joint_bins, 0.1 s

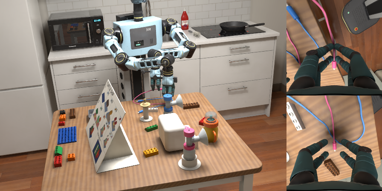R joints 64 6 -54 57 50 -101 -97, 573 -70 60, -1 0 -100, -73 69 0, 30, tips 19 -23 131, 19 24 131, -19 23 131, -19 -23 131. L joints 65 4 -77 88 -116 99 -136, 404 -67 53, 0 0 -100, -81 58 0, 0, tips 19 7 132, 19 -8 132, -19 -9 131, -19 9 131. Torso joints 711. Base. Camera 2220 -961 880, -84 37 -40, 43 90 -6

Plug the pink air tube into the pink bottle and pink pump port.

129 124 125 118 126 131 124 60 128 128 128 128 128 128 128 128 128 128 128 128 128 131 128 131 128 128 128 0 128 128 128 128 128 128 128 128 128 128 128 128 128 128 128 128
